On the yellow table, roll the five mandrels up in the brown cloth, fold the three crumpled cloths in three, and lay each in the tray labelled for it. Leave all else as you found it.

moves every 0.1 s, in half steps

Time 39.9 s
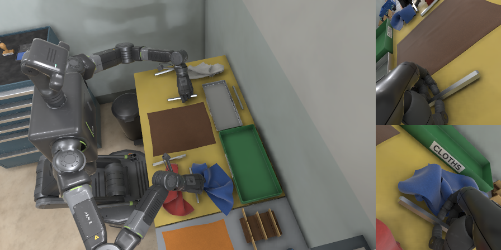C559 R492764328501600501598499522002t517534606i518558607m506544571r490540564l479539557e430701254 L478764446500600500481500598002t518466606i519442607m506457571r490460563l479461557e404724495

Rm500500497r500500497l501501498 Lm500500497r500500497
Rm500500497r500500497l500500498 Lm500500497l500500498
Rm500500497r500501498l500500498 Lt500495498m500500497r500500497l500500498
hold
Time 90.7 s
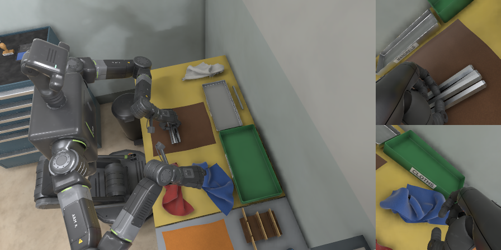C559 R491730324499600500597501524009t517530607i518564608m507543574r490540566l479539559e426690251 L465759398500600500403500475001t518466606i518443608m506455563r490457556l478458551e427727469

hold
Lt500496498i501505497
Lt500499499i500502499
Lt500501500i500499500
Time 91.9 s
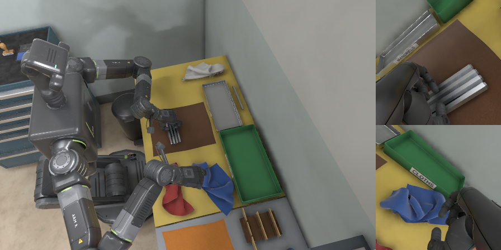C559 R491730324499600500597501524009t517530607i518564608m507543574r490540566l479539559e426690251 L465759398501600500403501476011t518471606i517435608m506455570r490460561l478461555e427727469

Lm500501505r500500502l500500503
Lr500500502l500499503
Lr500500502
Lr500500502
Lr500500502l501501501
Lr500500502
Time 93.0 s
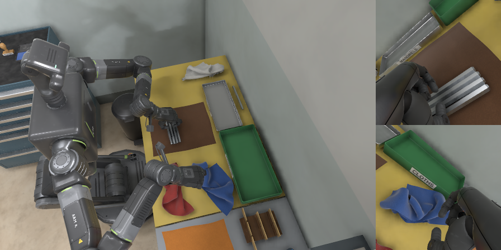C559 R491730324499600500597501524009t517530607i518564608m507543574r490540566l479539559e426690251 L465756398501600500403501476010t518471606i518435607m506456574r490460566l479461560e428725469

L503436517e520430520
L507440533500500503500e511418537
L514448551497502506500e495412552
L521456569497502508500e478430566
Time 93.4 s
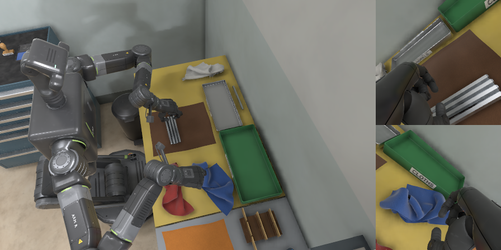C559 R491730323499600500597501524009t517530607i518564608m507543574r490540566l479539559e426690251 L466744404498600499403498476010t518471606i518435607m506456574r490460566l479461560e430710475

L523466575497500508500e467456561
L522476568499500507500
L515486550
L507494527
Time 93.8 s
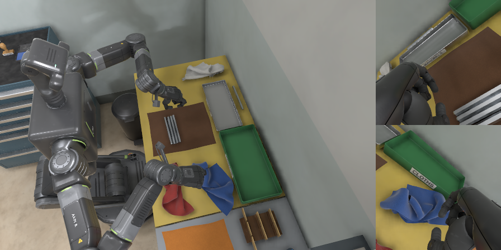C559 R491730324499600500597501524009t517530607i518564608m507543574r490540566l479539559e426689251 L471740416494600498403493476010t518471606i518435607m506456574r490460566l479461560e424704485

hold
hold
hold
Lt504498501i499497502m500500502
Lt525486502i498478509m499500515r500501505l500500501
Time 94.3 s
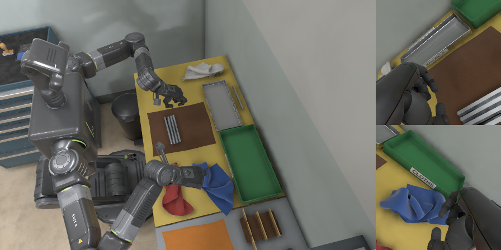C559 R491730323499600500597501524009t517530607i518564608m507543574r490540566l479539559e426690251 L471740417494600498403494476010t518471606i517435608m506456574r490460566l479461560e424704486

Lt542468495i502449507m497471546r498491535l499500514
Lt544452482i505437495m497418544r494449554l492479540
Lt523445470i509448484m499398515r493405532l483437538
Lt499453470i508473485m501422487r494405497l481422514
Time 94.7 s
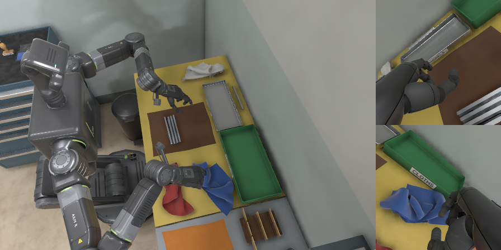C559 R491730324499600500597501524009t517530607i518564608m507543574r490540566l479539559e426690251 L471740417494600498403493476033t569426593i521370609m503385625r485415621l473442600e424704486

Lt490471479r498441477l486437487
Lt494488490i503499499m500493494r499481486l495472483
Lt498503504i502508507m500519511r500505504l499493493
Lt493512514i502518514m500575514r503549522l503521513
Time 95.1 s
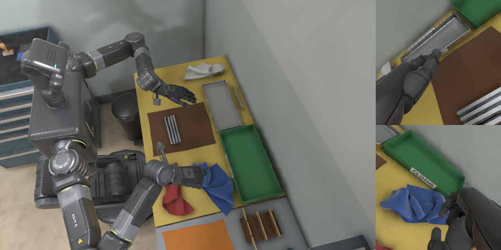C559 R491730324499600500597501524009t517530607i518564608m507543574r490540566l479539559e426690251 L471740417494600498403494476024t561399574i527363603m504357611r482359601l459380588e424704486

Lt483518519i502522516m501603477r506594501l513565510
Lt476518515i502516510m501581443r507593455l518581477
Lt481512508i501509505r505555439l513558454
Lt488506503i500508504r502513456
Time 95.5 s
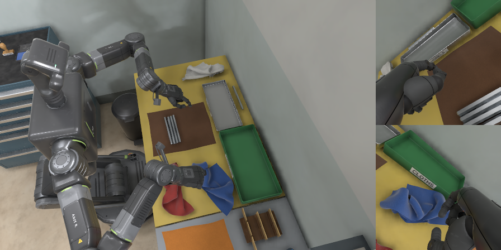C559 R491730324499600500597501524009t517530607i518564608m507543574r490540566l479539559e426690251 L471740417494600498403494476000t537418594i529384619m505460571r490463573l475463574e424704486

Lt496503501i500506503m500499493l503501484
Lt499502499m500500498r500500496l501499495
Rt504502501i500503502m500500501 Lt500502500l501499497
Rt524514502i498521509m499500514r500499505l500500501
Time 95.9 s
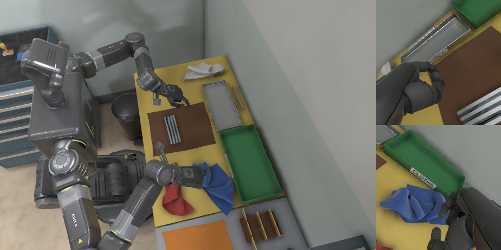C559 R491730324499600500597501524009t518530607i518565608m507543574r490540566l479539559e426690251 L471740417494600498403494476000t533421594i529390622m505459564r490462559l478463556e424704486

Rt542531495i501551507m497529546r498509535l500499514
Rt544547482i508568491m497581545r494551554l492520540 Lt499500500
Rt524555470i507552484m499602516r493595532l482562539
Rt499548469i508526485m501579487r494595497l481577515
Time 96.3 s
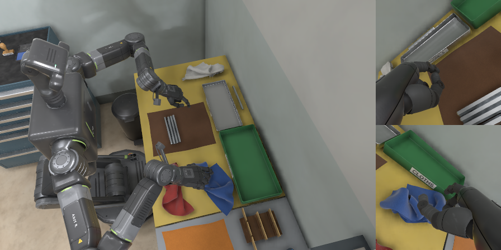C559 R491730324499600500597501524034t569574594i522632607m503614626r485585621l473558599e426690251 L471740417494600498403494476000t533422595i529390622m505460564r490462558l478462555e424704486

Rt488530479i504509492r498559477l485561489
Rt493511491i503503498m500508494r499519486l496522489
Rt496498505i502494506m500481511r500495504l498505496
Rt493488514i503486512m500424514r503451522l503479512
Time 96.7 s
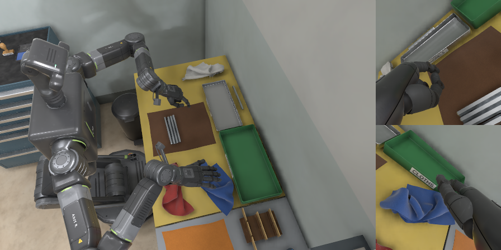C559 R491730324499600500597501524025t560602575i526639602m504644611r482642601l459615592e426690251 L471740417494600498403494476000t532422595i529390622m505460564r490462558l478462555e424704486

Rt484482518i502475518m501396477r506406501l513438505
Rt478481514i502480513m501419443r507407455l519423473
Rt481488508i501488507m501465444r505443442l514445456
Rt489494502i500492504l507482458
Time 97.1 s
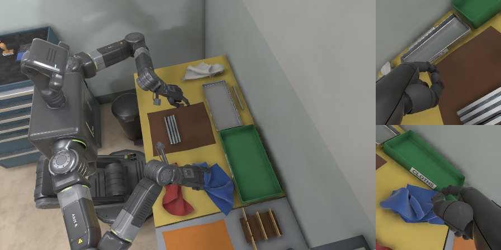C559 R491730324499600500597501524000t537582594i529615619m505540572r490537574l476537574e426690251 L471740417494600498403494476000t532422595i529390622m505460564r490462558l478462555e424704486

Rt496497500m500501493r500500489l503500482
Rt499497500m500500497r500501494l501501493
B504500500
B515500500
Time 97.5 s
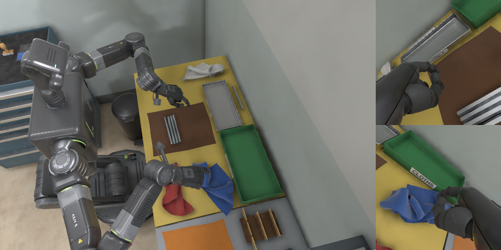C559 R491730324499600500597501524000t533579594i529610621m505540564r490537560l478537555e426690251 L471739417494600498403494476000t532422595i529390622m505460564r490462558l478462555e424704486

L501500501499500501500 B527500500
L507502504 B533500500
B527500500
hold
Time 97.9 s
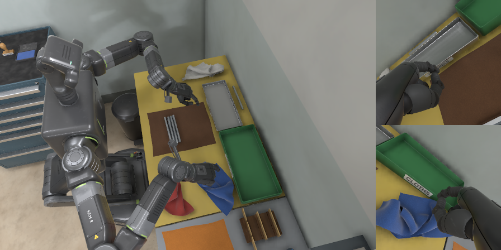C559 R502730326499600500597501524000t533578595i529610621m505540564r490537559l478537555e437690253 L482740419493600498403493476000t532422595i529390622m505460564r490462558l478462555e435704489

hold
hold
hold
L506504503
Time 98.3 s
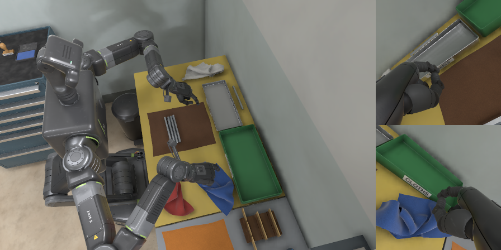C559 R501729326500600500597500524000t533578595i529610621m505540564r490537559l478537555e437689253 L481739420494600498403494476000t532422595i529390622m505460564r490462558l478462555e435704489

hold
hold
hold
hold
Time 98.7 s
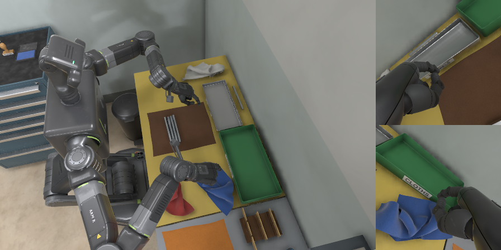C559 R503730327499600500597501524000t533578595i529610621m505540564r490537559l478537555e438690253 L483740420493600498403493476000t532422595i529390622m505460564r490462558l478462555e435704489

R498496521499500501500 L498496513
R501498544499498504500 L504494527500502503500
R505498568499496504500 L508492542
R506498581497496506500 L509490552499504504500
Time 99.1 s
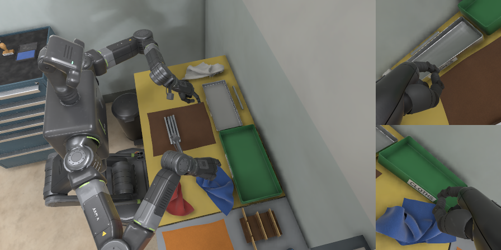C559 R503730333497600499597503525000t533578595i529610621m505540564r490537559l478537555e444689257 L484739424492600498403492477000t532422595i529390622m505460564r490462558l478462555e433704491

R509498598499496507500 L514488560499504504500
R512500609497494508500 L518488567499504504500
R519500616497494508500 L525488571499504504500
R524502619497494508500e588490604 L529490572500504506500
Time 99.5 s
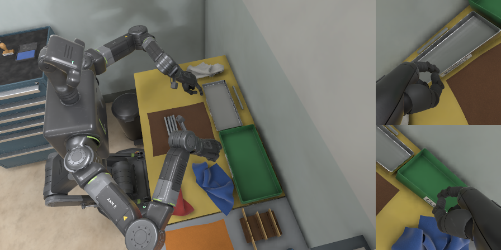C559 R506730352492600497596509528000t533578595i529610621m505540564r490537559l478537555e462689272 L487737436489599497403488480000t532422595i529390622m505460564r490462558l478462555e426702498

R527500616499496507500 L535490570500504506500
R530502613497496506500 L539492565499504504500
R534502606499496504500 L545492563
R537504601499496504500 L546494558500502503500
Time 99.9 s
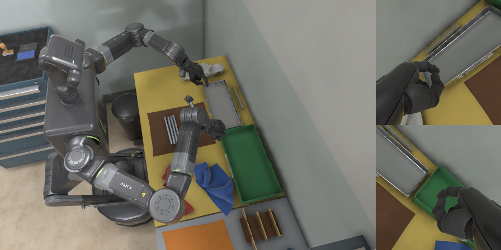C559 R512731374487599495594514531000t533578595i529610621m505540564r490537559l478537555e475688292 L495736448485599497403485482000t532422595i529390622m505460564r490462558l478462555e423701501

R542506594499496504500 L550496554500502503500e506488497
R545506588500496503500 L552496547500502503500
R547506582500498503500 L555496544
R549508578 L558496539
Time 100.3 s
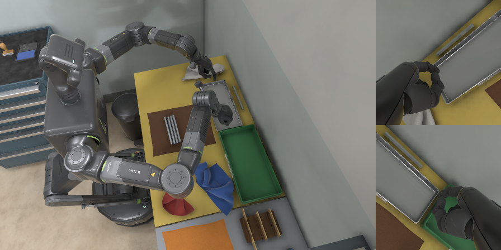C559 R520732390484599494593517533000t533578595i529610621m505540564r490537559l478537555e481688311 L504736457483598497403483483000t532422595i529390622m505460564r490462558l478462555e425699499

R555512573 L565500537
R562518568 L572506533
R569532564 L578522530
R570548557 L579538526501502499500
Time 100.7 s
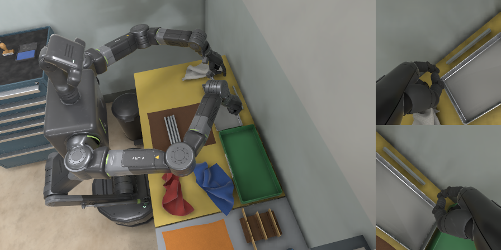C559 R533736406483598494593518533000t533578595i529610621m505540564r490537559l478537555e483689329 L519737465483598496403482483000t532422595i529390622m505460564r490462558l478462555e432699494

R556556540 L562550520
R535552522 L538550510
R516546504 L514546503
R503540497 L503540497
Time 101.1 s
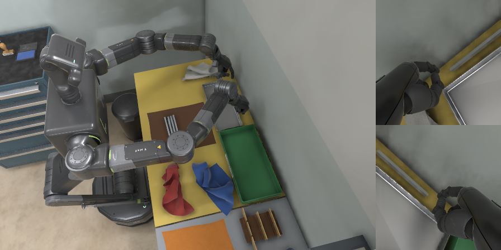C559 R541747412483598494593518533000t533578595i529610621m505540564r490537559l478537555e482694340 L528747468483598497403482484000t532422595i529390622m505460564r490462558l478462555e437703487

R499526496 L499524499
hold
R500500497
hold
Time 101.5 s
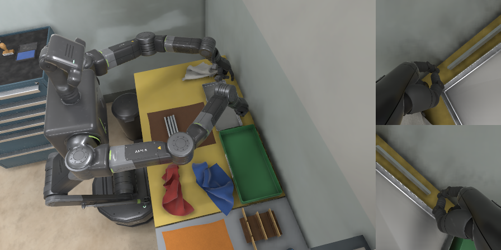C559 R541750412484598494593517533000t533578595i529610621m505540564r490537559l478537555e482696340 L528751468483599497403483484000t532422595i529390622m505460564r490462558l478462555e436704487

L497498497
hold
hold
R499496496
hold
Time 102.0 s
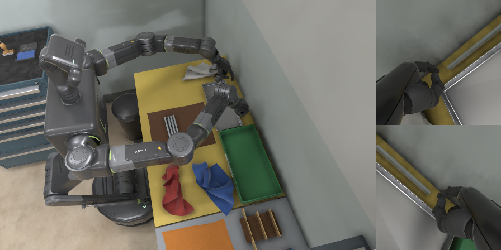C559 R541751412484598494593517533000t533578595i529610621m505540564r490537559l478537555e482696340 L528751468483599497403483484000t532422595i529390622m505460564r490462558l478462555e436705487

hold
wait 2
R497502500500498500500 L500500497
R497506503 L501504493
R497510503 L503508492e507498493
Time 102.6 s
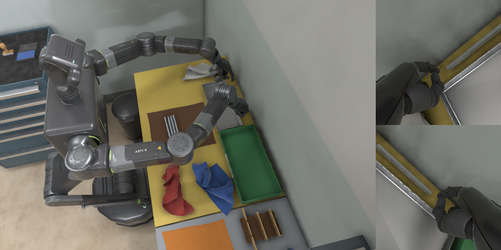C559 R541751412484598494593517533000t533578595i529610621m505540564r490537559l478537555e482696340 L528751468483599497403483484000t532422595i529390622m505460564r490462558l478462555e437705487

R497510503 L501510493500498500500
R497510503 L500508494
R497508503 L499508496
R497508500 L499508496
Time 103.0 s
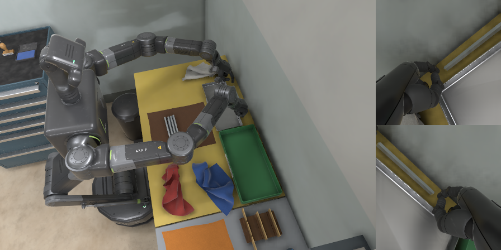C559 R541754413484598494593517533000t533578595i529610621m505540564r490537559l478537555e481698341 L529754467483599497403483483000t532422595i529390622m505460564r490462558l478462555e437705487

R499510499 L499510496
R499510499 L499510496
R499510499 L497510497
R499510499 L499508499
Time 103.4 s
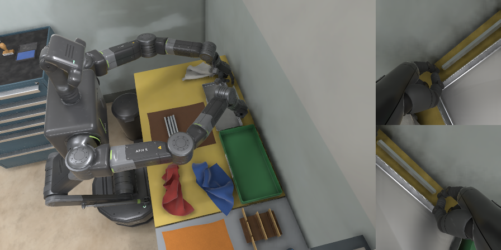C559 R541756413484598494593517533000t533578595i529610621m505540564r490537559l478537555e481699342 L529756467483599497403483483000t532422595i529390622m505460564r490462558l478462555e437706486

R497510497 L499508499
hold
L497502497
R499498499
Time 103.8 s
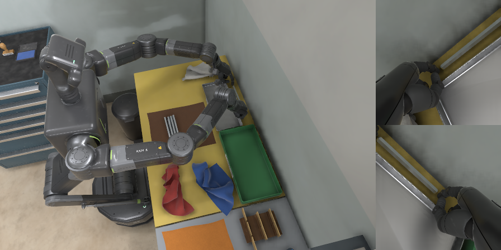C559 R541757413484598494593517533000t533578595i529610621m505540564r490537559l478537555e481699342 L529757467483599497403483483000t532422595i529390622m505460564r490462558l478462555e437707486

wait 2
L499496499
hold
L499494496
hold
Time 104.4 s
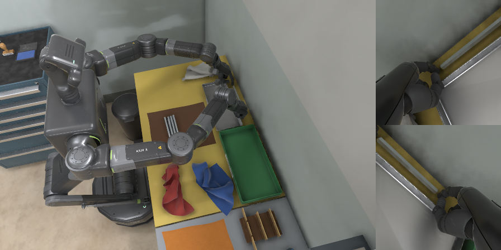C559 R541757413484598494593517533000t533578595i529610621m505540564r490537559l478537555e481700342 L529757467483599497403483483000t532422595i529390622m505460564r490462558l478462555e437707486

hold
hold
L499498496
R500496500
L499500496
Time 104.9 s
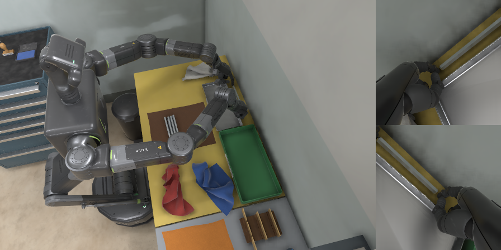C559 R541757413484598494593517533000t533578595i529610621m505540564r490537559l478537555e481700342 L529757466483599497403483483000t532422595i529390622m505460564r490462558l478462555e437707486

R500498503
R500498500
hold
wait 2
L499498496
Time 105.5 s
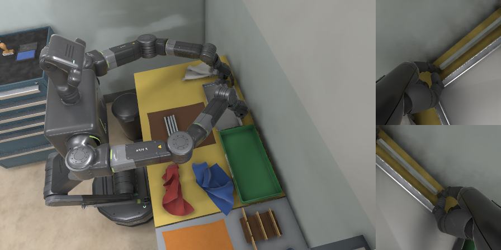C559 R541757413484598494593517533000t533578595i529610621m505540564r490537559l478537555e481699343 L529757466483599497403483483000t532422595i529390622m505460564r490462558l478462555e437707486

R497498500
R496498501 L500498494
R497498503 L500496494
R497498503 L499496493
